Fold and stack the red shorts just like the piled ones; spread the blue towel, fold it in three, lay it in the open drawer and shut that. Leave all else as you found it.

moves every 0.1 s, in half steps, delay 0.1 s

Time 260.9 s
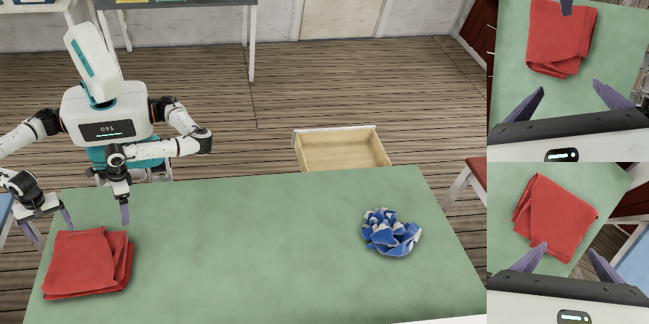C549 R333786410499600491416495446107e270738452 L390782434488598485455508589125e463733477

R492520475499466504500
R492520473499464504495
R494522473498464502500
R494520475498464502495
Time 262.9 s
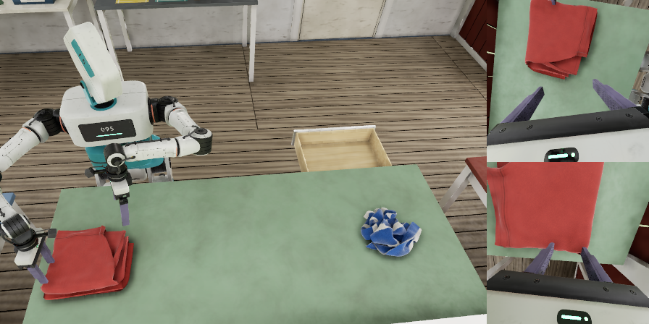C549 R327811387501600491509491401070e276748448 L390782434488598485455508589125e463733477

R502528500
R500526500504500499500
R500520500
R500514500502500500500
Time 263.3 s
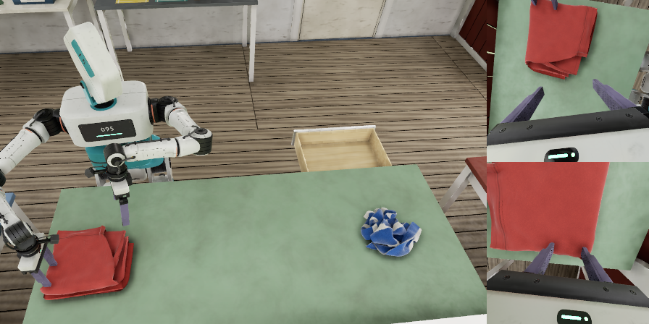C549 R327817387500600495509494401070e278751447 L390782434488598485455508589125e463733477

R500510500
R500508500502500502500
R500510500
R500512500
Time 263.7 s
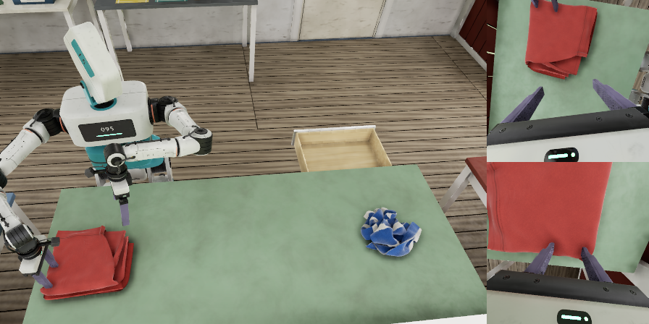C549 R328819387500600496510496401070e279752447 L390782434488598485455508589125e463733477

R498510500
R498510500502500500500
hold
R500506500
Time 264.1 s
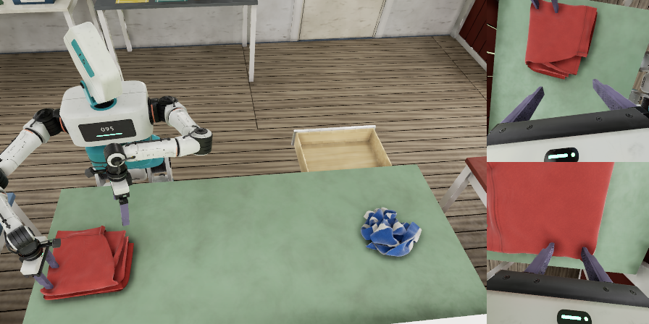C549 R328821387500600496509496401070e279752447 L390782434488598485455508589125e463733477

hold
hold
R498492500500500500500
R498478500
R500472500498500500500
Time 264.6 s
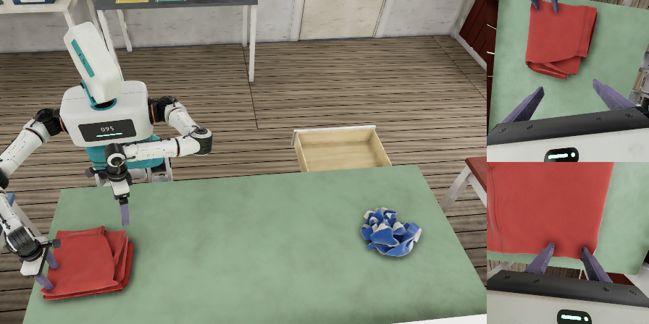C549 R328820387500600496510496401070e279752447 L390782434488598485455508589125e463734477

R502472500e498480500 Le500498500
R500474500
R500474500
R500474500
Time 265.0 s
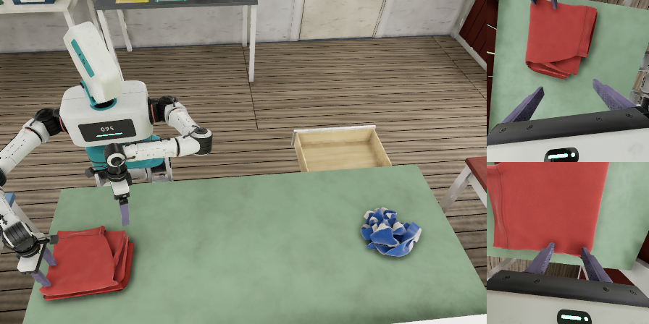C549 R327814387500600495510495401070e279748447 L390782434488598485455508589125e463733477

R498472502498502498510
R486464516499510496500
R470452531501518494520
R465448536501522492500
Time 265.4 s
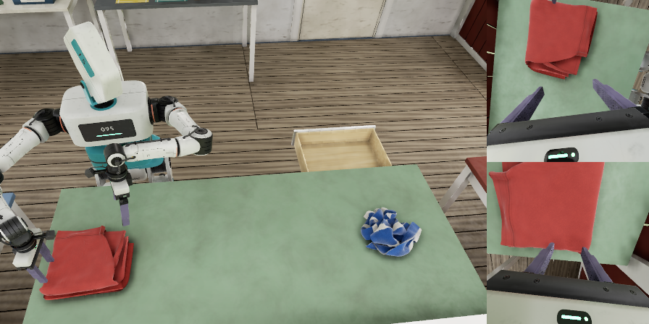C549 R325806389502600495504495400070e273745449 L390782434488598485455508589125e463733477

R465448538501522492527
R465448536501522494500
R465448536503522493509
R465448536503522491500e456480533
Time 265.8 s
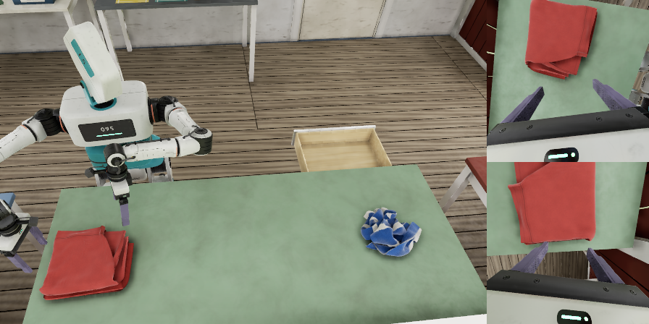C549 R317794397506600494487495401108e262742456 L390782434488598485455508589125e463733477

R465448538503522491510
R465448538501522494500
R465448536501522494510
R465448536503522493500
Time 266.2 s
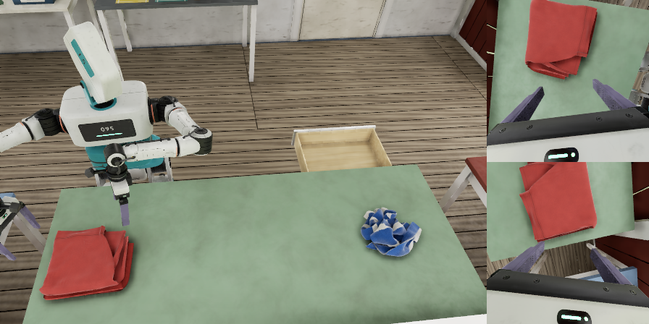C549 R310783406511599493470496405127e252739464 L390782434488598485455508589125e463733477

R467450533503522493500
R479470521501514496500
hold
hold
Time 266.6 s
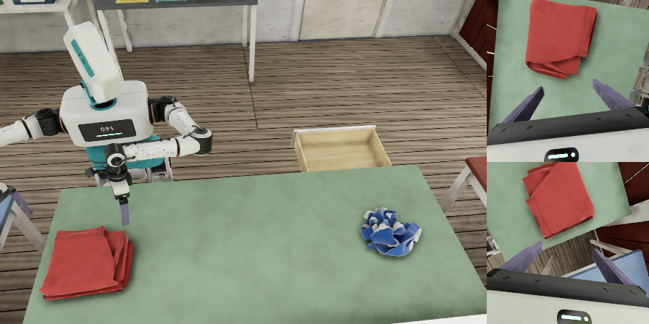C549 R304774411515599492458499409128e248738468 L390782434488598485455508589125e463733477

hold
B499500500
B493500500
B482500500
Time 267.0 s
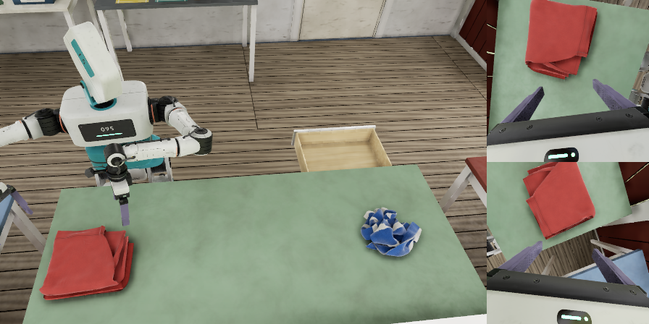C549 R304775411514599492458499409128e248738469 L390782434488598485455508589125e463733478

B469500500
B457500500
B448500499
B442500499
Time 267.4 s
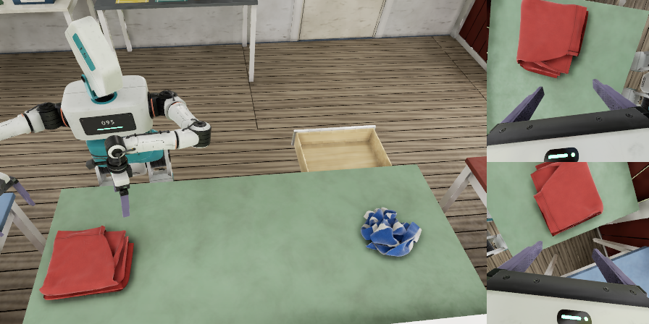C549 R301775426514599493458499409128e245738486 L387782449488598485455508589125e460733496

B439500500
B438500500
B440500499
B446500499
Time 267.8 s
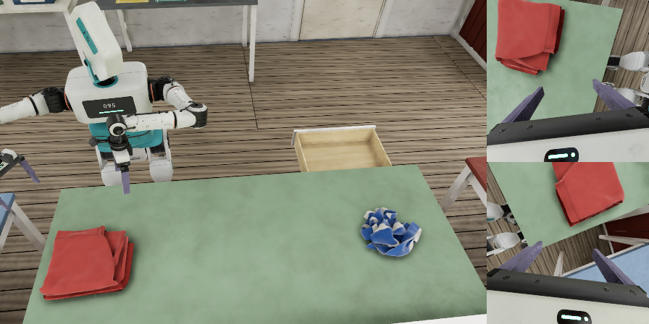C549 R297774450514599492458499409128e242738506 L382782473488598485456508589125e456733516

B454500500
B464500500
B476500500
B489500500
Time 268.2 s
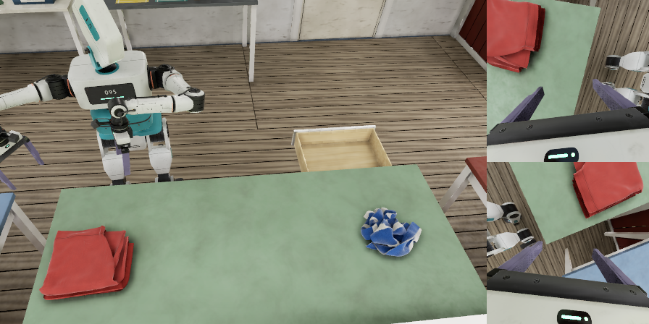C549 R293774472514599492458499409128e237738530 L378782495488598484456509589125e452733539

B498500502
B501500508
B501500516
B500500523
